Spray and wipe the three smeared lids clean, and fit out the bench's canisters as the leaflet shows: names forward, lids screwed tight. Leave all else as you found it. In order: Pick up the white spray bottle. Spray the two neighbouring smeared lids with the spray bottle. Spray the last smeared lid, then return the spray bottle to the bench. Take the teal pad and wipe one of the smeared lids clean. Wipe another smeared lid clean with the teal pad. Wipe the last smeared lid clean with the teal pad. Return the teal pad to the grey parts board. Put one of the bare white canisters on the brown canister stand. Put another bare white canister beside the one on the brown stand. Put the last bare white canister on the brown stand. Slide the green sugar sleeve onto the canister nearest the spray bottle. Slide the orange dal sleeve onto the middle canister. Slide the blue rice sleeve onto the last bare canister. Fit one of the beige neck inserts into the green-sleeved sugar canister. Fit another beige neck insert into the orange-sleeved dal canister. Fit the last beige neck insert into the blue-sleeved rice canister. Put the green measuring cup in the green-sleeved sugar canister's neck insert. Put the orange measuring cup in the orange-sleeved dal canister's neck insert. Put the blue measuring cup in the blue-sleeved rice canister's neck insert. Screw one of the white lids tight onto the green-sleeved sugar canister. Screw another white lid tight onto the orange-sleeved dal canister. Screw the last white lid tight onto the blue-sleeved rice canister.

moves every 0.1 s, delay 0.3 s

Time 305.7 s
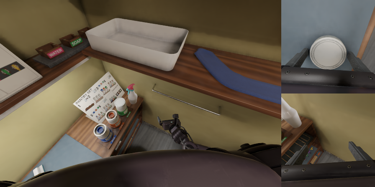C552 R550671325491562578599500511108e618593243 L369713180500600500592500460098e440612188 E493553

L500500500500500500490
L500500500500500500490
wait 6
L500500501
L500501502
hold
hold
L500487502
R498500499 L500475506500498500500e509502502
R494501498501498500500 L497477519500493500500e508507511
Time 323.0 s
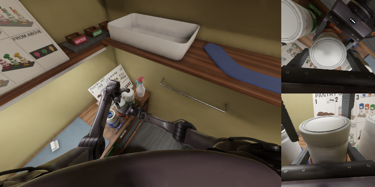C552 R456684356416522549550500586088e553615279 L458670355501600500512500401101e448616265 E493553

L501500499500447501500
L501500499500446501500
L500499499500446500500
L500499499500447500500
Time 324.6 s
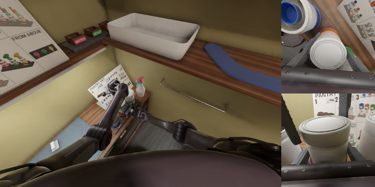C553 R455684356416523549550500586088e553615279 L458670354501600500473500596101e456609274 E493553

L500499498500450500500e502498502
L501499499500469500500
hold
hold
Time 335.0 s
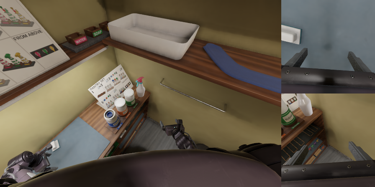C552 R554672316491562578599500511108e621589240 L348703256500600500575500434108e425623224 E493553

B474537535
B470542539
B471541538
B476534532
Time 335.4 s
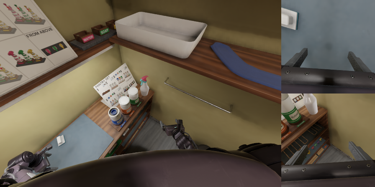C553 R552673315490562578599501512108e620589237 L346702254500600499575500434108e424622224 E493553

B484522521
B494508509
hold
hold
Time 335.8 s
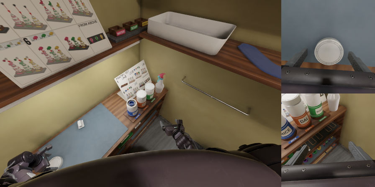C552 R555671317492562578599499511108e625589242 L350704257501600500575499434108e430623228 E493553

hold
hold
hold
hold
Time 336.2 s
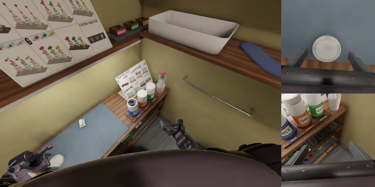C553 R553673316491562578599500511108e619589239 L348702255500600500575500434108e424623223 E493553

hold
hold
hold
L500508499
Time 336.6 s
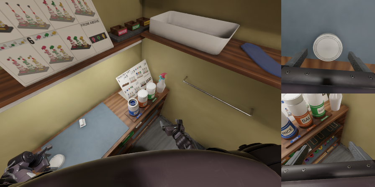C552 R554672316491562578599500511108e621589240 L349703256501600500575500434108e426623224 E493553

L499518499
L499521498
L500519499
L500511499
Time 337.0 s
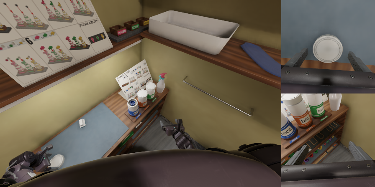C552 R553672316491562578599500511108e620589239 L348706256500600500575500434108e424622223 E493553

L501503499
L501499499500500501500
L501499499500500501460
L501499500500500500460
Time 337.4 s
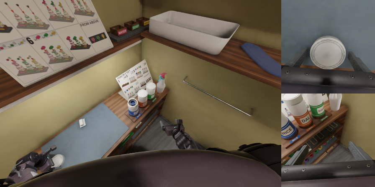C552 R554672316491562578599500511108e621589240 L348712256501600500575499434108e421621223 E493553

L500499500500500500460
hold
L500500499500500500460
L501499499500500500490
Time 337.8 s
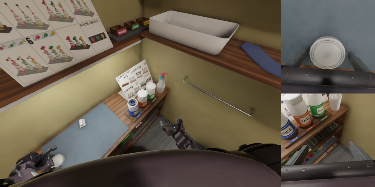C552 R553672316491562578599500511108e620589240 L348712256500600500575500434105e421621223 E493553

L501500499500500500490
L500500499500500500490
hold
hold
hold
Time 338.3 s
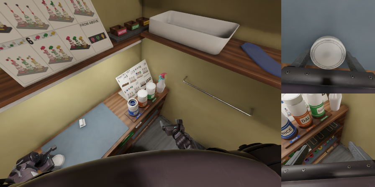C552 R553672316491562578599500511108e620589240 L348712256500600499575500434090e421621223 E493553

hold
R500498499 L500485500
R498496500501499500500 L500469502501498501500
R492492503502496500500 L499460509502492503500
R484491506503494501500 L498457517503487506500
R479495508503493501500 L498460527503485507500
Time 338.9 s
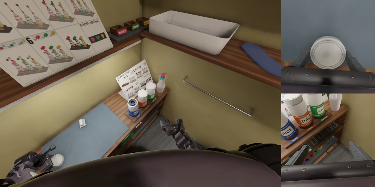C552 R553672316491562578599500512108e621589240 L348708256499600500575500434090e423622223 E493553

R476501509503493501500 L500466536504484506500
R475504509504493501500 L504471541506484505500
R475505509504492501500 L509475542507483504500
R476505508504492501500 L513477542507484504500
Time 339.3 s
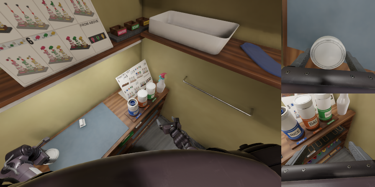C552 R545669320483559579598500521108e619591241 L347690265490599503586510451090e430624226 E493553

R476506508504492501500 L518479542508484503500
R475506508503493501500 L522481542509484501500
R475506508503493502500 L525482542509484500500
R475506509504492502500 L527483541508485499500
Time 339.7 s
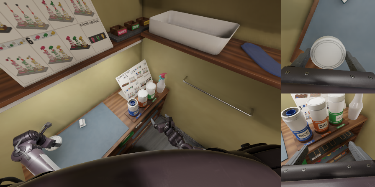C552 R535672324473554580595500532108e615597241 L351680284482598510595519475090e435625229 E493553

R476506509504492501500 L529485539508485498500
R479505507503493501500 L527488533507487497500
R484504504502495501500 L522491524505490497500
R491502502501497501500 L513495513503494498500
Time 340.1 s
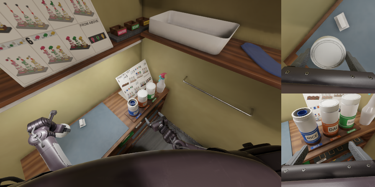C552 R523675328463548579591500542108e609604244 L363672303480596518598520501090e439625231 E493553

R497500499
L500499499
hold
hold
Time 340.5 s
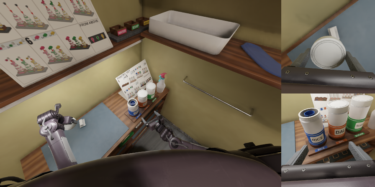C552 R517677330457546578588500548108e605607246 L370669312480596521597517516090e440625232 E493553

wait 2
R500500500
hold
R500499500
hold
L500500499
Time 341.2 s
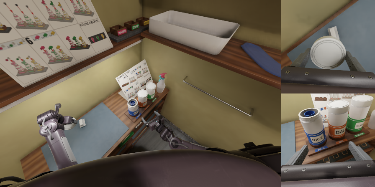C552 R517677330457546578588500548108e605607246 L370669312480596521597517515090e441625232 E493553

B498497495
L500499499 B494489481
B488480466
B486475459
B487478464
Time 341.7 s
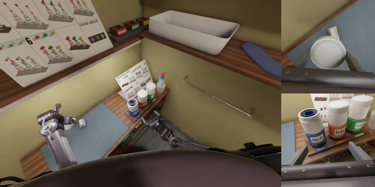C552 R517676331457546578588500548108e606607246 L370669312481596521597516515090e441625232 E493553

B493487479
hold
hold
hold
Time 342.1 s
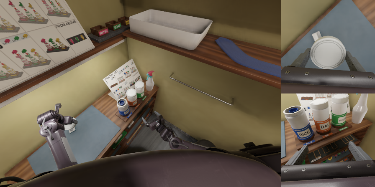C552 R517676330457546578588500548108e605607246 L370668312480596521597517515090e440625232 E493553

hold
hold
hold
hold
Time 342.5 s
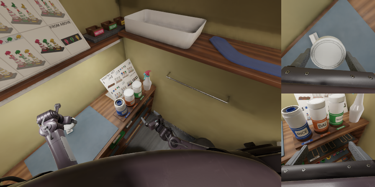C552 R517676331457546578588500548108e606607246 L370670312481596521598516515090e441625233 E493553

hold
hold
R490500503501498500500 L509495511502495498500
R483501505502495501500 L523491521504490496500
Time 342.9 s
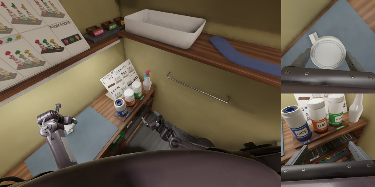C552 R517676331457546578588500548108e604607246 L370669312480596521597517515090e440625233 E493553

R479504506503493502500 L533489528504487494500
R477506508503493502500 L537489531504486493500
R475505509503493502500 L540490531504485492500
R474504508503492502500 L540491530503485492500
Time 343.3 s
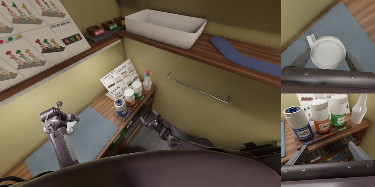C552 R514677332454545577586500551108e604609248 L375667317482596522596513523090e441625234 E493553

R474504507503492502500 L541491528501485492500
R474504507503493503500 L541491527500484492500
R474503508502493503500 L542493526499484491500
R474502508502492502500 L543493525498485492500
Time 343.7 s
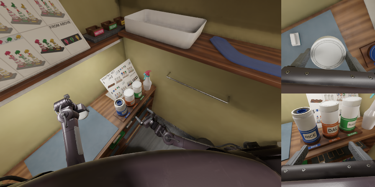C552 R502679336444539573580500561108e597613252 L392663330487596524589501545090e440625238 E493553

R474501508503492502500 L544494523496485493500
R475501507503493503500 L544494522495484493500
R475500507502493503500 L543495521495484494500
R474498507502492502500 L544495519495484495500
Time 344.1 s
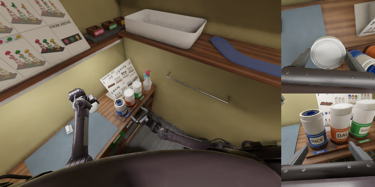C552 R491681340435534568572500569108e589616257 L411660342494598520576492565090e438623246 E493553

R475496507502492502500 L544497518494484496500
R476496506502493503500 L543499517493485497500
R479495505502494503500 L539501514494487498500
R483494504501495502500 L530504510495489499500
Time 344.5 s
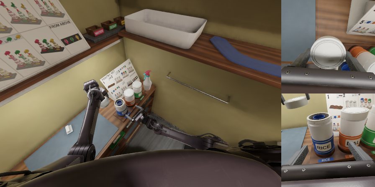C552 R479681343426529561564500577108e581618263 L430658351498599511557492582090e439619258 E493553

R491496502 L517503504
R497498499
R500498498501500500500 L500499497500500500500
Re499498505
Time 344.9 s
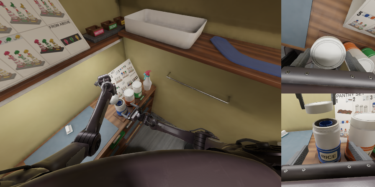C553 R470680346420524555556500583108e574618268 L446660358500600500538500592090e444613269 E493553

L499499499
hold
hold
hold
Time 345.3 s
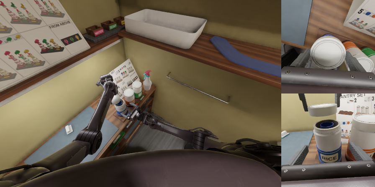C552 R469679346419524554556500583108e574618270 L448660358500600500537500593090e444613270 E493553

hold
R500499498 L500498498
hold
hold
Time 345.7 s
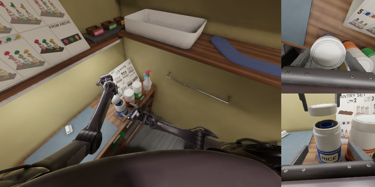C553 R469679346419524554556500583108e574617270 L447660358500600500537500593090e444613270 E493553

R500499499
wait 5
R493502504 L507501496
R485504509 L514502494
R480504512 L517502493500499500500
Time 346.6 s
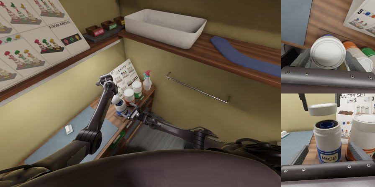C553 R469679346420524554556500583108e574617270 L448660358500600500537500593090e444613270 E493553

R480505512 L516502493
R482505510 L512504495
R486504508 L507507497
R490502506 L503508497
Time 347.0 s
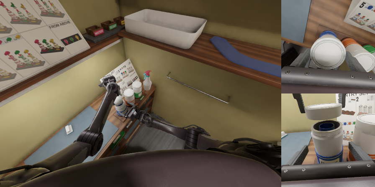C553 R464681350419524554556500583108e567618272 L452660357500600500537500593090e445614269 E493553

R493501504 L501507498
R495501503 L500507499
R495501502 L500507499
R495501503 L500507499
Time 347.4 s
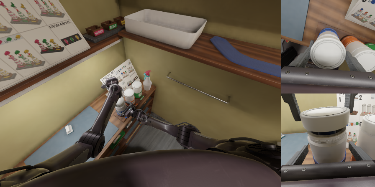C553 R457683355419524554556500583108e557617275 L456664355500600500536500593090e448614268 E493553

R495500503 L501506498
R497499501 L501503498
R499499499
hold
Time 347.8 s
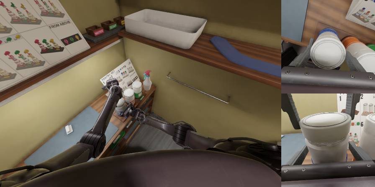C553 R454684356419524554556500583108e552617277 L456667355500600500536500593090e449614268 E493553

hold
hold
hold
R500499499500500500460 L500501499500508499500
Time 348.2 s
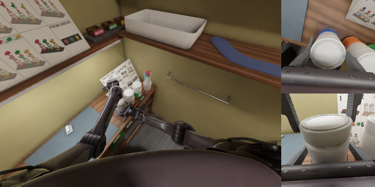C552 R454684357420524554556500583108e551616277 L456668355500600500536500593090e449615268 E493553

R500499499500500500460 L500502499500518499500
R500499499500500500460 L500502499500532500500
L499502499500545500500
L499502499500551499500
R501499499500500500460 L500502499500551500500
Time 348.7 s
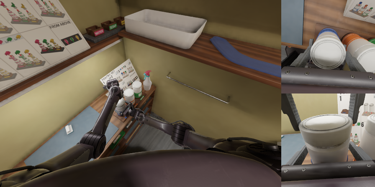C552 R454684357420524554556500583108e551616278 L456668356500600500553500585090e449615267 E493553

R500499499500500500490 L500502498500551500500
R500499499500500500490 L499501498500552500500
R501499499500500500490 L499501498500552500500
R501499499500500500490 L499501498500552500500
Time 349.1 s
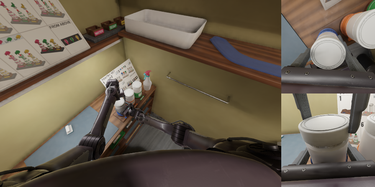C552 R454684357420524554556500583087e551616277 L456668356500600500597500526090e448616265 E493553

L499501498500552500500
L499501499501552500500
L499501499501552501500
L499501499501551501500
